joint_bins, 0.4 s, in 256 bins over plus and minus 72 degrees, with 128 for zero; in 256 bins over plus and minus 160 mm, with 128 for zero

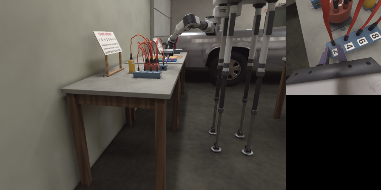R joints -62 101 113 127 -60 -100 -147, 642 170 882, 15 67 -73, 98 -20 2, 24. Torso joints 664. Base. Camera 401 1835 1102, 25 -92 -31, -97 -26 -3

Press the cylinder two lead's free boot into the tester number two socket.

136 138 117 134 109 122 120 55 128 128 128 128
